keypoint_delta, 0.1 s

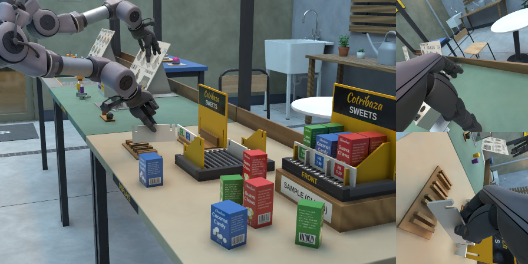R -137 371 1489, 56 82 9, -16 0 99, 0, tips 15 39 124, 21 53 126, 5 53 125, -12 41 57, -27 39 53. L -182 208 2041, 20 97 13, -21 17 -96, 96, tips 15 12 123, 26 -105 124, 5 -106 125, -16 -106 122, -40 -102 103. Base. Camera 460, 0 25 97, 100 -1 0

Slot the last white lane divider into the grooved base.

R524499493501499476508499477t504526488i499483493m500489494r500500499l500501499 L500500500500500500500500500 B500500500
